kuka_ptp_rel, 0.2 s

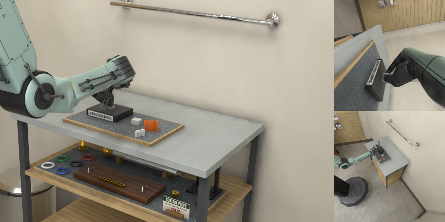R joints -25 17 75 55 -58 -116, 601 408 67, 57 40 -72, -40 90 19, 0, tips 20 44 149, 22 68 150, 8 55 76, -14 51 68. Torso joints 686. Camera -107 -873 551, 56 76 -33, 81 -58 5

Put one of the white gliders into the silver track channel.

GRIP(1.2)
SET_thumb({thumb_x -0.1, thumb_y -2.7, thumb_z 0.2})
SET_index({index_x -1.1, index_y 3.5, index_z 0.1})
